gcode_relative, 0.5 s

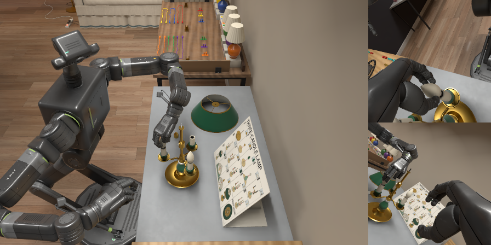R 332 -374 340, 35 54 -76, 41 64 65, 49, tips 15 15 124, 24 79 125, 6 78 125, -10 40 66, -22 39 60. L 372 -26 242, 0 0 -100, 51 86 0, 24, tips 16 -28 124, 24 -66 125, 6 -67 125, -10 -43 56, -22 -42 50. Base. Camera 612 -891 1197, -12 72 -69, 99 16 0

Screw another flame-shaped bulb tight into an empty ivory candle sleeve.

T1 G91 G1 X0.3 Y-0.3 Z-0.2
T2 G91 G1 X0.4 Y0.8 Z0.4 A0.0 B0.0 C-0.8 S8.6
T2 M100 (thumb) -0.4 2.5 0.8
T2 M100 (ring) -0.1 -0.9 0.0
